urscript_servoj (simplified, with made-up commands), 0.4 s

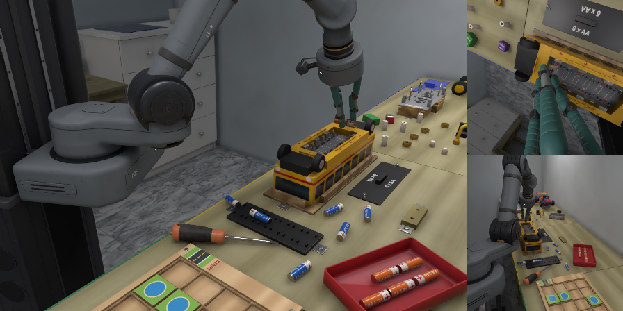R joints 0 -33 25 98 10 41 -23, 586 311 135, 20 38 -90, 53 -82 -23, 21. Torso joints 659. Base. Camera 467 -644 461, -16 89 -42, 98 17 0
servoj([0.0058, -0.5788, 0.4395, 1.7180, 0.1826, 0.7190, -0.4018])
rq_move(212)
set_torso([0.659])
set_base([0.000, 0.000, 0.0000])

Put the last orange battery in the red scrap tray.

servoj([-0.0004, -0.5688, 0.4264, 1.7180, 0.1655, 0.7345, -0.3788])
rq_move(254)
set_base([0.000, 0.000, -0.0001])
